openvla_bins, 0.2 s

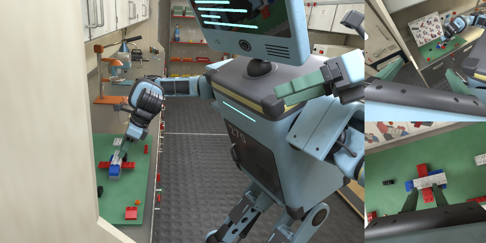R -209 103 916, -49 81 32, -4 -39 92, 37. L 195 -47 484, -84 31 45, 48 5 87, 110. Base. Camera 551, 5 -92 -39

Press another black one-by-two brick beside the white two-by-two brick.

118 142 95 129 131 128 105 128 128 128 128 128 128 255 128 128 128
